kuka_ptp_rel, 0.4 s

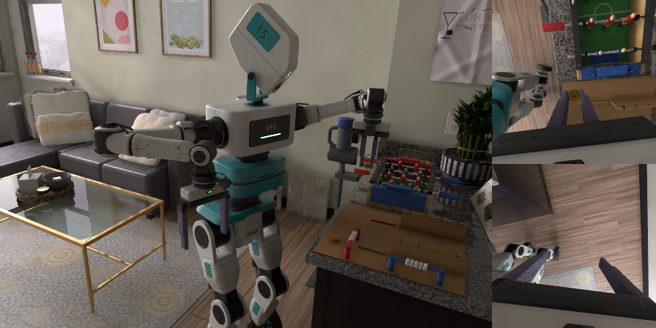R joints 51 99 -47 133 -83 89 -144, 287 -389 78, 0 0 -100, 0 -100 0, 128. L joints 115 68 -93 118 -72 103 166, 369 303 179, 0 0 -100, 91 41 0, 25. Torso joints 384. Base. Camera 1098 -936 655, -71 62 -34, 65 76 2

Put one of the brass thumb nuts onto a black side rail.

L: PTP_REL {A1 1.02, A2 14.64, A3 2.22, A4 -2.10, A5 -3.33, A6 7.52, A7 -3.78}
L: GRIP(0.1)
